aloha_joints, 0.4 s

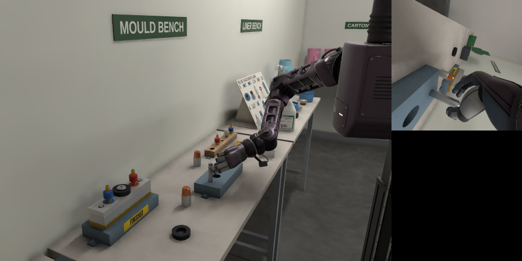R joints 55 58 -110 121 -44 -48 39, 451 -140 97, 86 -21 -46, 25 97 3, 28, tips 12 19 104, 19 59 105, 5 60 105, -8 34 51, -18 33 46. Torso joints 756. Base. Camera 365 852 559, 14 -94 -32, -99 -15 0
[0.960, 1.010, -1.915, 2.105, -0.761, -0.834, 0.674, 0.35, 0.012, 0.019, 0.104, 0.019, 0.059, 0.105, 0.005, 0.060, 0.105, -0.008, 0.034, 0.051, -0.018, 0.033, 0.046, 0.756, 0.000, 0.000, 0.000]

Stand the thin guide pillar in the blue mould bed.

[1.103, 0.984, -1.890, 2.220, -0.257, -0.969, 0.592, 0.34, 0.012, 0.019, 0.104, 0.019, 0.059, 0.105, 0.005, 0.059, 0.106, -0.008, 0.034, 0.055, -0.018, 0.034, 0.049, 0.758, 0.000, 0.000, 0.000]
